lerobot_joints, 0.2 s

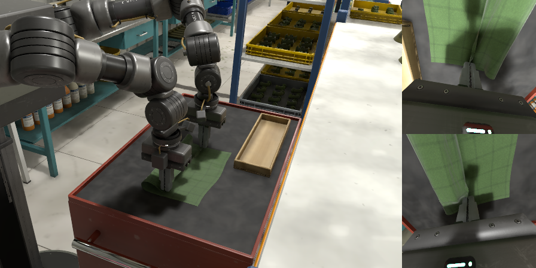R joints 107 -14 -123 70 -59 27 85, 547 55 21, 0 0 -100, 100 4 0, 2. L joints 109 33 -123 99 -66 12 66, 543 286 19, 1 0 -100, -100 -4 -1, 2. Torso joints 772. Base. Camera 905 -576 596, -34 79 -51, 90 42 5
{"right_j1.pos": 107.2, "right_j2.pos": -14.3, "right_j3.pos": -122.7, "right_j4.pos": 70.4, "right_j5.pos": -59.4, "right_j6.pos": 27.4, "right_j7.pos": 85.1, "right_grip.pos": 2, "left_j1.pos": 109.0, "left_j2.pos": 33.3, "left_j3.pos": -122.5, "left_j4.pos": 99.1, "left_j5.pos": -66.0, "left_j6.pos": 11.9, "left_j7.pos": 66.2, "left_grip.pos": 1, "t1.pos": 771.7, "forward.pos": 0.0, "left.pos": 0.0, "turn_left.pos": 0.0}

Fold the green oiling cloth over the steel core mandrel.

{"right_j1.pos": 107.0, "right_j2.pos": -14.3, "right_j3.pos": -122.2, "right_j4.pos": 69.7, "right_j5.pos": -60.3, "right_j6.pos": 27.0, "right_j7.pos": 84.2, "right_grip.pos": 18, "left_j1.pos": 109.2, "left_j2.pos": 33.2, "left_j3.pos": -122.5, "left_j4.pos": 98.6, "left_j5.pos": -66.0, "left_j6.pos": 12.1, "left_j7.pos": 65.9, "left_grip.pos": 18, "t1.pos": 770.9, "forward.pos": -0.1, "left.pos": 0.0, "turn_left.pos": 0.0}
